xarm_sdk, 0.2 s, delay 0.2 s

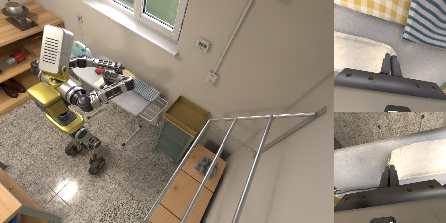R 417 -74 938, 22 -1 -97, -4 100 -2, 3. L 507 -71 939, 3 -3 -100, 4 -100 3, 5. Base. Camera -334 -902 2195, 56 21 -80, 55 -81 18
right.set_servo_cartesian([417.1, -73.8, 938.2, -178.8, 12.8, -177.4])
right.set_gripper_position(21)
left.set_servo_cartesian([506.9, -70.7, 938.5, 178.4, -1.8, 2.1])
left.set_gripper_position(40)
base.move(0.0, 0.0, 0.0)

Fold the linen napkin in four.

right.set_servo_cartesian([415.2, -30.9, 969.3, -176.5, 12.7, -176.5])
right.set_gripper_position(0)
left.set_servo_cartesian([505.3, -26.7, 968.7, 176.2, -1.8, 2.7])
left.set_gripper_position(28)
